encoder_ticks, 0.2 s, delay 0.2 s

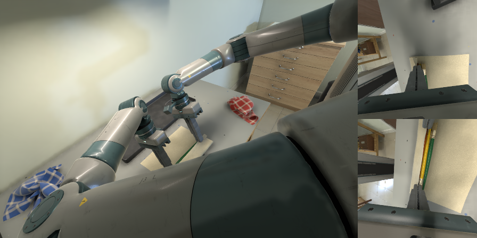R joints 63 13 -89 87 -88 92 -15, 444 10 818, -49 0 -87, 87 -2 -49, 2. L joints 57 37 -79 98 88 -99 -30, 448 199 819, -49 0 -87, 87 -2 -49, 2. Torso joints 773. Base. Camera 194 431 1378, 48 -56 -67, -79 -61 -5
2770,2195,1034,3034,1048,3090,1874,2,2698,2468,1146,3161,3051,925,1701,2,773,0,0,2048

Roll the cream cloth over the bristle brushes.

2769,2192,1035,3022,1052,3094,1865,0,2699,2463,1145,3145,3055,920,1693,0,773,0,0,2048
